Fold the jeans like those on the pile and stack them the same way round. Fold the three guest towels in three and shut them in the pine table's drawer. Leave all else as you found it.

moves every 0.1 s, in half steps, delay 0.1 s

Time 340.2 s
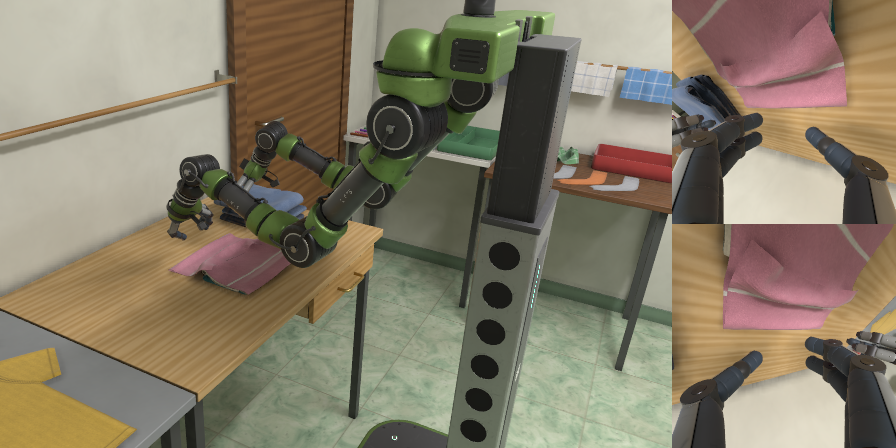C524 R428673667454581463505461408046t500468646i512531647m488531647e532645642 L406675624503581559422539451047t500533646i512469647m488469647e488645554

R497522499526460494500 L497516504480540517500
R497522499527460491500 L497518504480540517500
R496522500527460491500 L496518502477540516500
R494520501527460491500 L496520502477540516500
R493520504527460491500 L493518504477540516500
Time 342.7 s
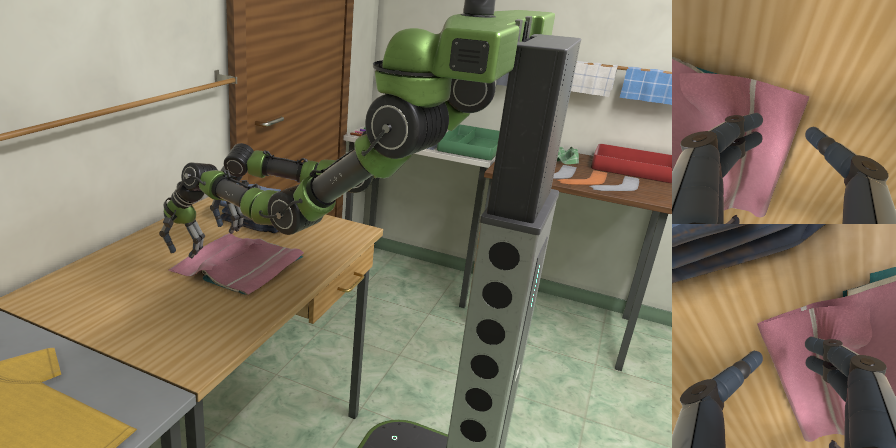C524 R420693672503600498578497437047t500468646i512531647m488531647e516631640 L397693627503600498404503527047t500533646i512469647m488469647e479631568

R498532501497500495500 L498534501496500493500
R500520500
L504510498
L504502498
hold
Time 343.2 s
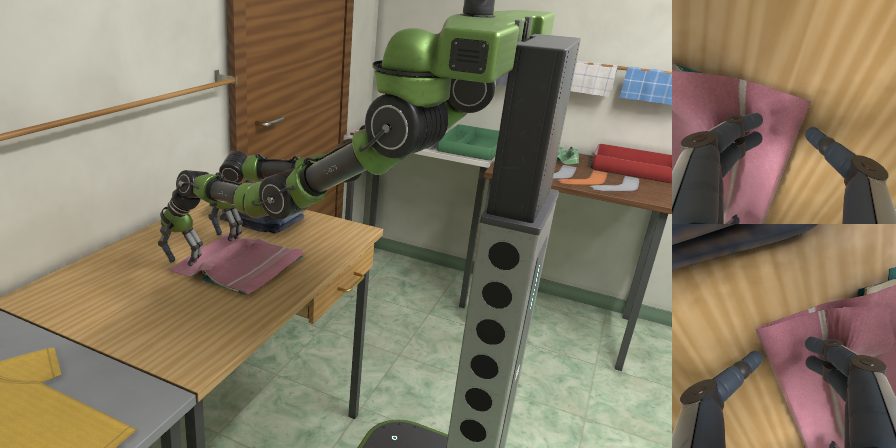C524 R419700673507600496578492437047t500468646i512531647m488531647e512626642 L396700628508600496404509527047t500533646i512469647m488469647e475625572

hold
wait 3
L504496495
hold
hold
hold
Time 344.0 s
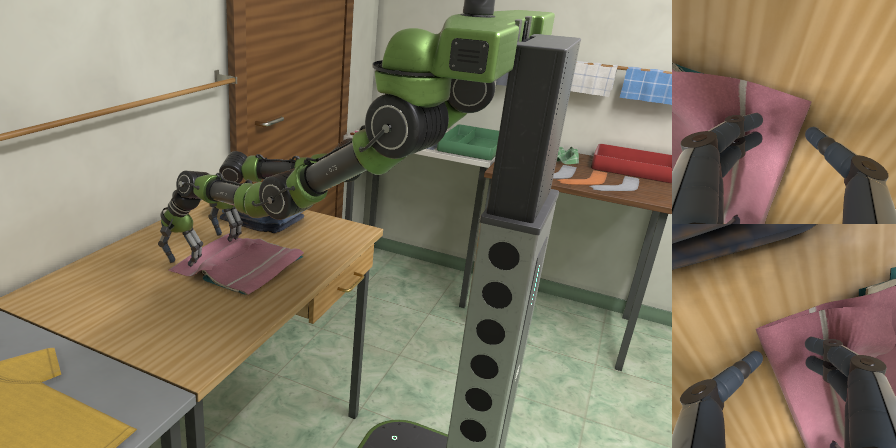C524 R419700673507600496578492437047t500468646i512531647m488531647e512626642 L396700628508600496404509527047t500533646i512469647m488469647e475625571

hold
R504500498 L504498498
R504502498 L504502498
R504504498 L504504498
R504504498 L504506498
R504504498 L504506498
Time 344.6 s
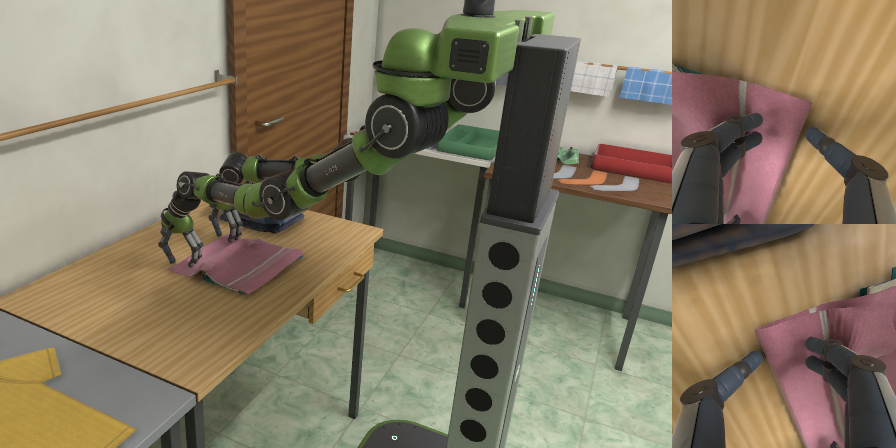C524 R419701673507600496578492437047t500468646i512531647m488531647e511625642 L396700628508600496404509527047t500533646i512469647m488469647e475625571

R504506498 L504506498
R506506499 L504506498
R506506499 L504506498
R507506496t500503499i500497499m500498499 L505506497t500497500i500502500m500502500
R507506496499500498500t500510498i500492498m500493499 L509508495499500498500t500490498i500508499m500508499
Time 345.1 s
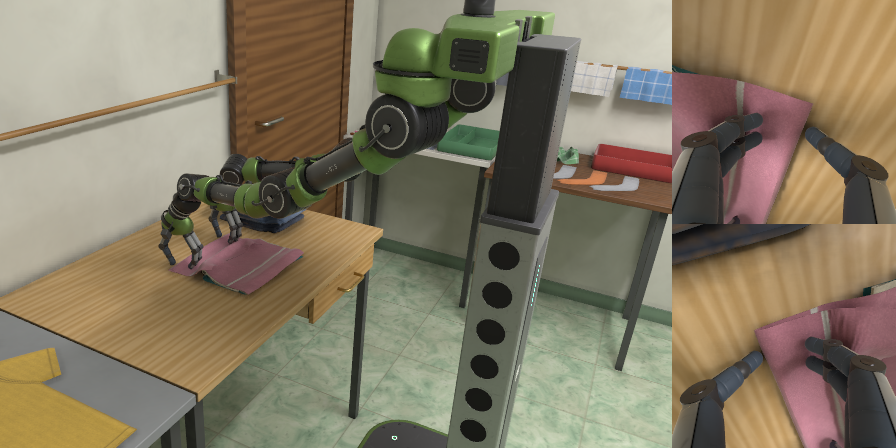C524 R419702673507600497578493437046t500468646i512531647m488531647e511625642 L396702628508600496404508527046t500532645i512469647m488469647e475624572

R509506495498500496500t500517495i500487497m500487497 L511508495498500496500t500482495i500514497m500514497
R511504495t500525492i500481495m500481495 L513506495t500474491i500520494m500521494
R511502495498500496500m500484496 L513502495498500496500t500481493i500516495m500516495
R510498493498500496500t500514496i500487497m500487497 L512498496498500496500t500509505i500495503m500495503
R510498493498500496500t500505500i500493499m500493499 L511500495t500511507i500493504m500493504
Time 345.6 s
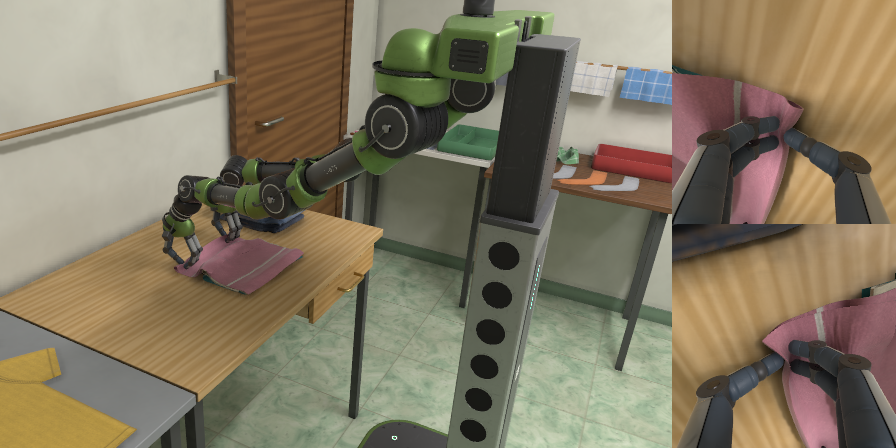C524 R420703672508600496577491437002t500493638i512512642m488512642e511626642 L398703627509599495404510527002t500508638i512488642m488489642e475625572

R510502493t500498504i500498502m500499502 L511502495498500496500t500504504i500498502m500498502
R511506495498500496500i500500502 L512508494t500493498i500508498m500508498
R511508495t500495503i500501502m500502502 L512510494498500496500t500488495i500512496m500512496
R511508495498500496500t500497503m500501502 L512508494498500496500t500487494i500511496m500512496
R512508492t500496502i500503502m500503502 L512504494498500496500t500487494i500512496m500512496
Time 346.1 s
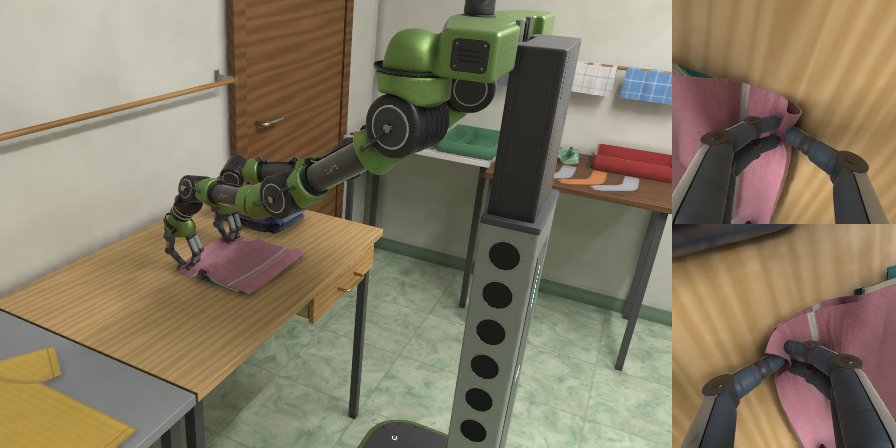C524 R421703671510599495577489438000t500492641i512508643m488509643e511625642 L399703627511599495404512527002t500509641i512489643m488489643e475624572

R512508492498500496500t500502500i500499500m500499500 L512502494498500496500t500486493i500513495m500512495
R513508491t500509497i500493498m500493498 L511504495498500496500t500486493i500513495m500511495
R514508493498500496500t500517491i500487494m500487494 L511506495498500496500t500486493i500513495m500512495
R514506493498500496500t500518490i500486493m500486494 L511506495498500496500t500486493
R512504494498500496500t500518490i500485493m500486494 L512506494i500513495
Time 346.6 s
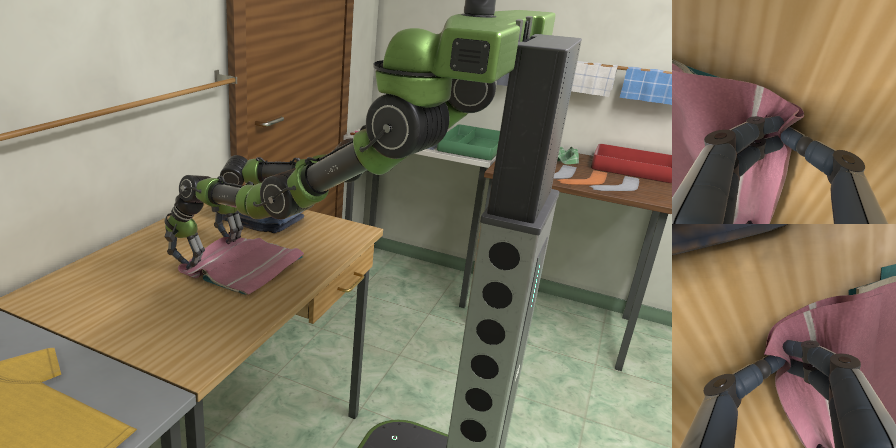C524 R422703670511599494577487438000t500493641i512507643m488508643e511626641 L400703627513599494405514527000t500505639i512491643m488493643e475625572

Ri500486494 Lt500485493i500514495
Lm500512495
R507504496m500486494 L507506496499500498500i500514494
Lt500484492m500513494
Li500515494m500514494
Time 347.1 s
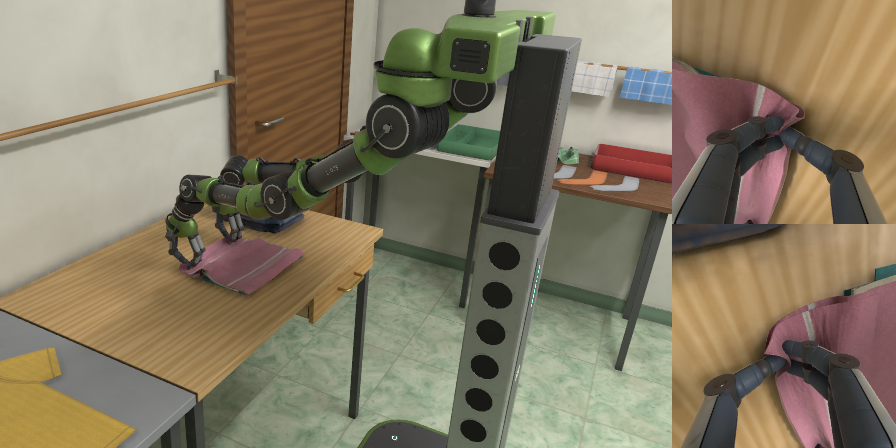C524 R423703670512599493577486438000t500493641i512507643m488507643e512626641 L401703626514599493405515527000t500505640i512492644m488494643e476625572

hold
Li500515493
L506508495t500483491
Li500515493m500514493
hold
R504502500 L506506495
R504498500 L506500495500500500500
R503490501501500502500 L504492495501500502500
R503478501505500504500 L503480496503500505500i500516493
R500464500505500506500i500486493 L502466499505500509500
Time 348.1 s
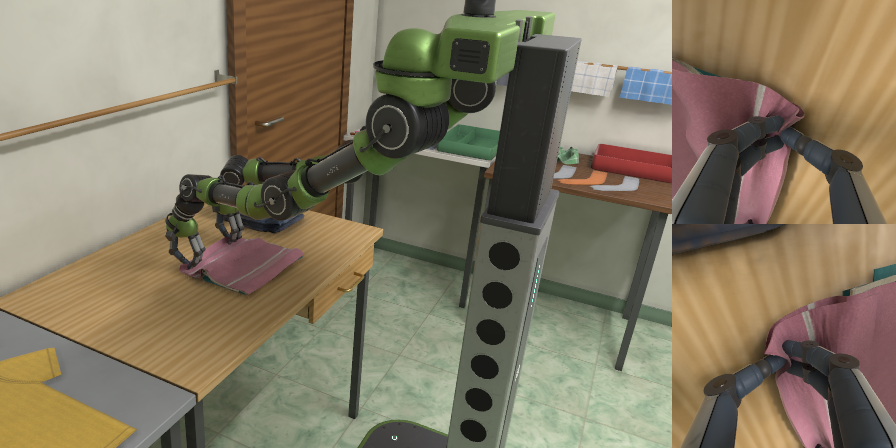C524 R423703670513599493577486438000t500493641i512507644m488507643e512627641 L401703626514599493405515527000t500505641i512492644m488494644e476626572

R502452499507500510500t500518490i500485493m500486494 L502452499506500512500m500515493
R504442498506500512500 L504442498507500514500t500483491
R508438498507500514500 L506434495508500516500
R512434496509500518500 L510430493509500518500i500516492
R517434494510500520500m500486493 L517430489510500520500t500483490m500516492
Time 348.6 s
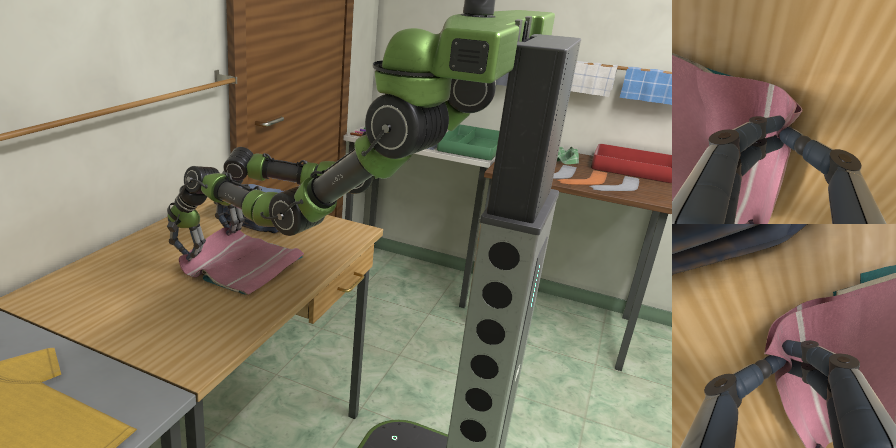C524 R423694670506600497578494437000t500494641i512507644m488506644e518634639 L401694626506600497404506527000t500504641i512493645m488494644e482634567

R526434489510500520500 L526430485510500520500
R532436484510500520500 L531432482510500520500
R539438480511500521500 L537434481511500521500
R543442478511500521500 L543438478511500521500
R547444478513500520500 L546444476511500521500
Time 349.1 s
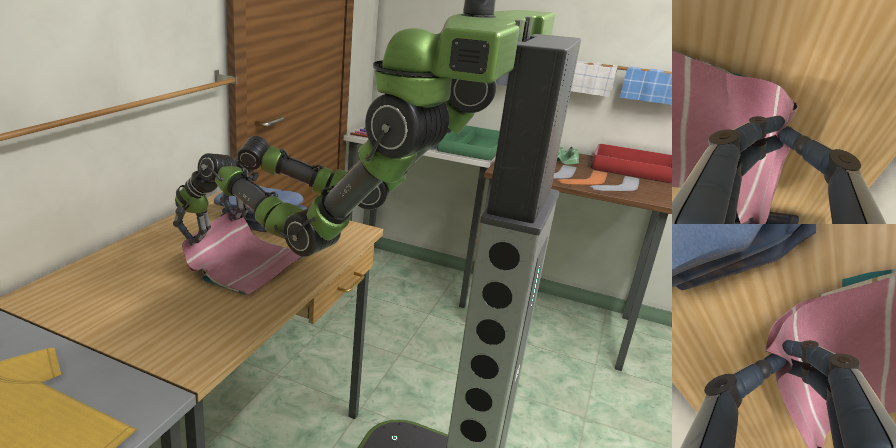C524 R427681668492600504578509438000t500494641i512507644m488506644e529644635 L405680624492600504404491527000t500504641i512493645m488493644e491644561

R551448476511500521500 L551448472511500521500
R556456474511500521500 L554456470511500521500
R562466471511500521500 L560466467511500521500
R564478467510500520500 L563478466510500520500
R566490466509500518500 L567490464509500518500
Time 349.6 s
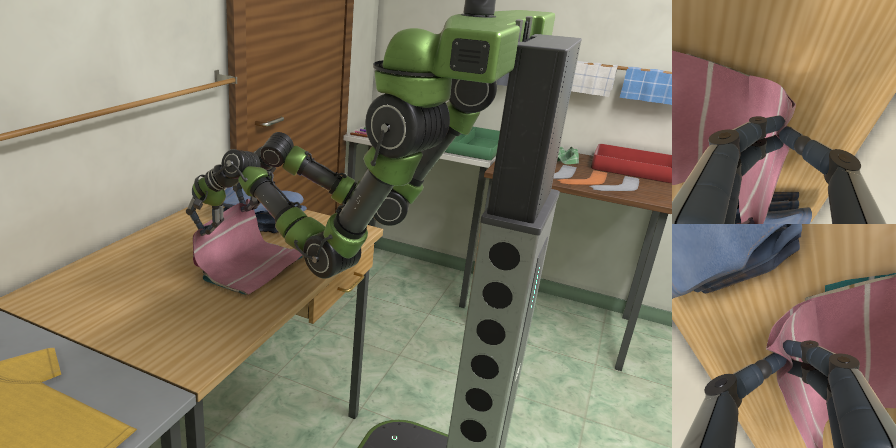C524 R437672663477597512575525439000t500494641i512507644m488506644e543653630 L415671619477597512407474526000t500504641i512493645m488493644e503653553

R566500466508500516500 L567500464509500518500
R567506468510500515500 L567508464508500516500
R567512468508500516500 L567512464507500514500
R565516469507500514500 L565516465507500514500
R563522470506500512500 L563524466506500512500
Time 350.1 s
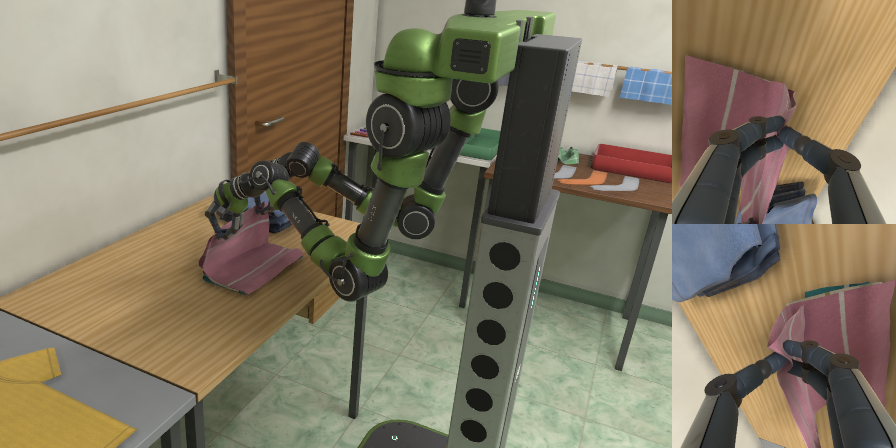C524 R449671657466592518571538441000t500494641i512507644m488506644e560659626 L427670612465592518411462524000t500504641i512493645m488493644e518659541

R557530471505500511500 L560534467505500511500
R554540475505500509500 L554542470505500509500
R549546477504500507500 L551548472505500509500
R545552479504500507500 L545554475504500507500
R540554482504500507500 L540558477504500507500
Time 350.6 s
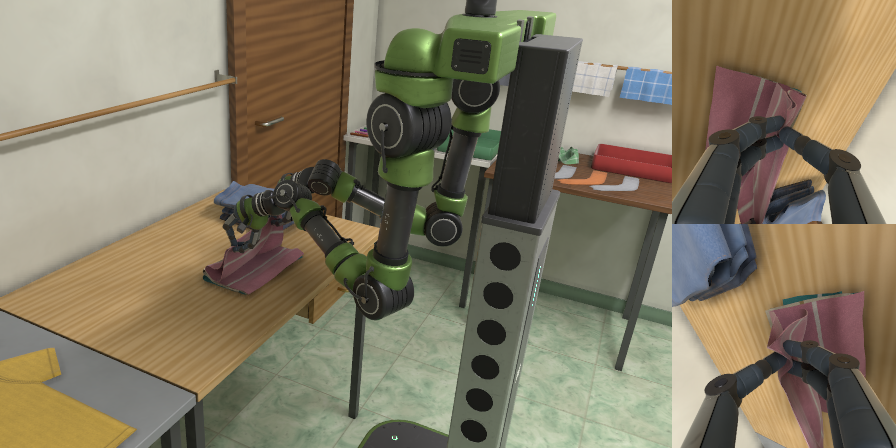C524 R460678652459589521568545443000t500494641i512507644m488506644e578662623 L439677606459588522414454522000t500504641i512493645m488493644e530662528

R537556484504500507500 L535558480503500505500
R529554487 L528558484503500505500
R524548490502500504500 L522552486
R519542493 L517546489
R513534495501500502500 L512536492501500502500
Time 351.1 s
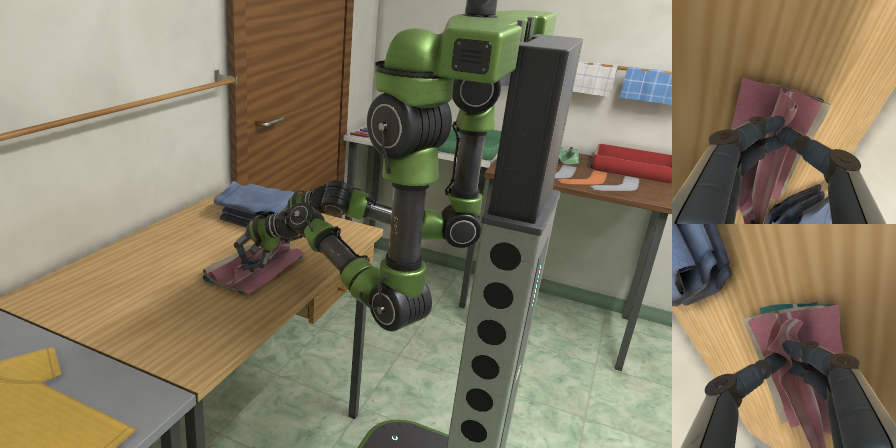C524 R467688648455586523566550444000t500494641i512507644m488507644e589662622 L445688603455586524416450521000t500504641i512493645m488493644e538662519

R510524497 L508528494
R506516499501500502500 L504518495
hold
hold
hold
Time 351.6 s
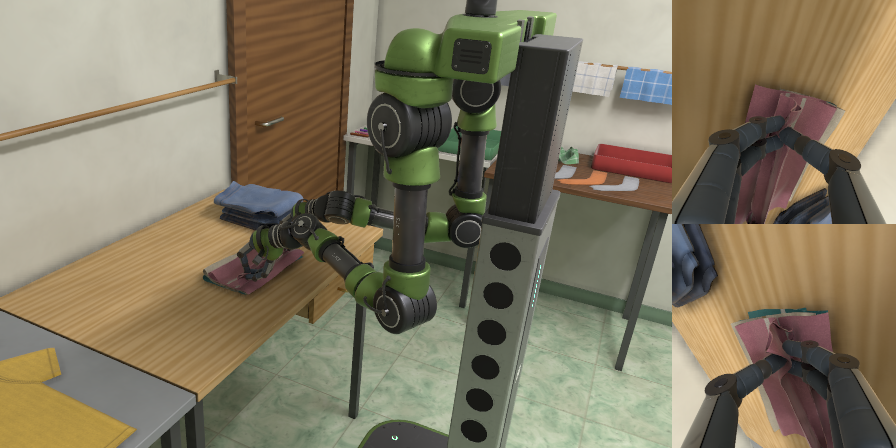C524 R469693648454586524566551444000t500494641i512507644m488507644e592662622 L447694602454586524416449521000t500504641i512493645m488493644e539662516

hold
R499492503 L496494502
R496486505 L493484504
R489472505499502498500 L484470508499498498500
R484462508498502496500 L479458511498498496500
R477454512497502495500 L472450516495498496500
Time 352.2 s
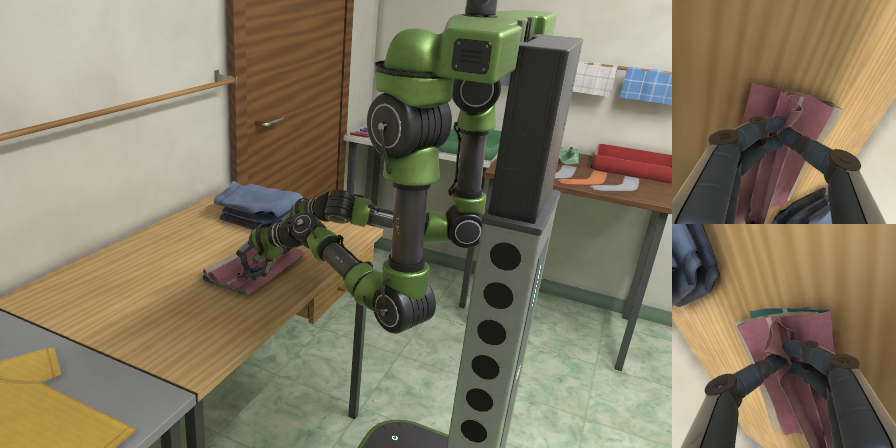C524 R468692648454586524566551444000t500494641i512507644m488507644e591662622 L446692602455586524416450521000t500504641i512493645m488493644e539662517

R473450514497500495500 L469446518495498496500
R471446515496500493500 L467444519497498495500
R468446516496500493500 L465444520496500493500
R464446518496500493500 L463446521496500493500
R463448519496500493500 L461448520495500491500
